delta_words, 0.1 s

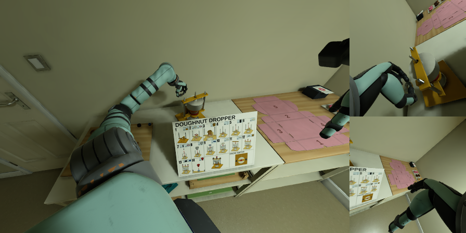R 299 173 159, 0 100 0, 79 0 61, 81, tips 13 -10 103, 18 89 104, 3 90 105. L 26 401 610, 0 100 1, -70 1 -72, 9, tips 15 -24 91, 15 -52 92, 5 -37 55. Base. Head 52 41. Camera 655, -3 69 73, 100 4 0

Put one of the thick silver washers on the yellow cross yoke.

R right 0 L right 5 down 1 away 2 tipaway 0 close 9t500497499i501504498m500500500 B500500500
